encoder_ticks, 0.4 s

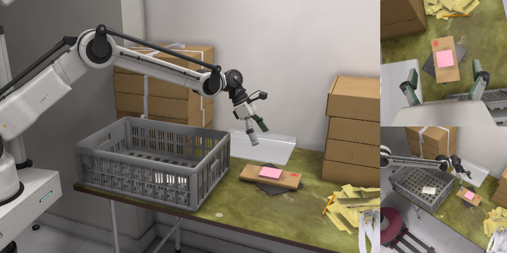R joints -39 56 112 -25 69 -127, 822 516 174, 52 -9 -85, -16 -99 0, 126. Torso joints 267. Base. Camera 920 -855 741, -25 90 -36, 96 26 -1
1604,2686,3327,1762,2839,604,126,267,0,0,2048

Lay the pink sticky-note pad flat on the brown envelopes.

done
